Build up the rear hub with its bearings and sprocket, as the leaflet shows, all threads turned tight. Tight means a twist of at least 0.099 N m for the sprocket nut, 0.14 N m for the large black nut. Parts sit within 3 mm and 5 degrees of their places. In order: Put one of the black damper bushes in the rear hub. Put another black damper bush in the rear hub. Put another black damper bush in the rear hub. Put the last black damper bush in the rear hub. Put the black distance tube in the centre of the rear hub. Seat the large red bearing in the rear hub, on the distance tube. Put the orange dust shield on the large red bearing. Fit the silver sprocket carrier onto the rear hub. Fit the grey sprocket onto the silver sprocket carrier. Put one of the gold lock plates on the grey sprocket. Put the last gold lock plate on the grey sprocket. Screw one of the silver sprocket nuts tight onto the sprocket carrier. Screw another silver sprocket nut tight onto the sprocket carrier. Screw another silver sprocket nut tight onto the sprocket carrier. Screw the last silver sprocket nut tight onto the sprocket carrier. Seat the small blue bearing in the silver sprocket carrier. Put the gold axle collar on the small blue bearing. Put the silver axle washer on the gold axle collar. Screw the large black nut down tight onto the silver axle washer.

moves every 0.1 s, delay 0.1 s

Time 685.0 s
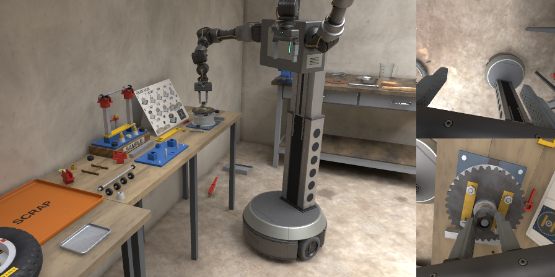C521 R485660842500600500401500487030e489560895 L577565668500600500447500585110e640486673

R500500500500440500500e498496496
R500500501500440500500
R500499500499440500500
R501500500500440500500
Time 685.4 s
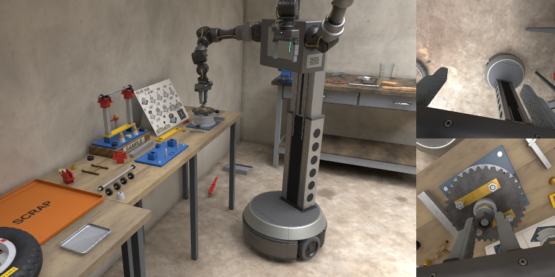C521 R485660842501600500441501419030e488559893 L577564668500600500447500585110e640485673

R500500500500440500500e498496497
R500500500500439500500
R500499500499439500500
R500500500499439500500e499495499
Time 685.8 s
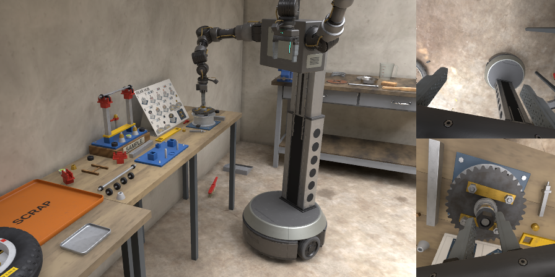C521 R485660842501600501517501401030e487558893 L577565668500600500447500585110e640485673

R500500500499440500500
R500500500500439500500
R500500500500439500500
R500500500500439501500
